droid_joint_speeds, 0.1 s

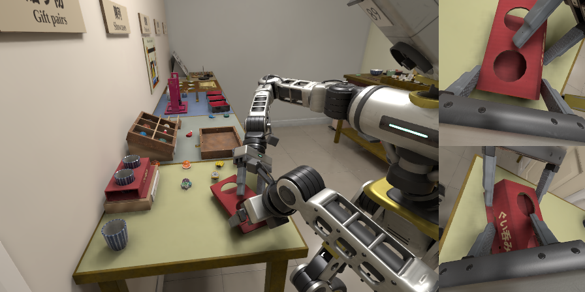R joints 88 83 -103 135 -96 30 -55, 378 -172 857, 43 63 -65, 82 4 57, 64. L joints 63 15 -68 101 -109 70 -10, 404 -113 844, 6 -61 -79, -100 -6 -3, 103. Torso joints 301. Base. Camera 636 266 1248, -33 -84 -44, -92 38 -3

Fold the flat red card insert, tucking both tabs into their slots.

[0.00, 0.00, 0.00, 0.00, 0.00, 0.00, 0.00, 0.41, 0.01, -0.02, 0.01, 0.00, 0.08, 0.05, 0.00, 0.07, 0.001, 0.000, 0.000, 0.00]
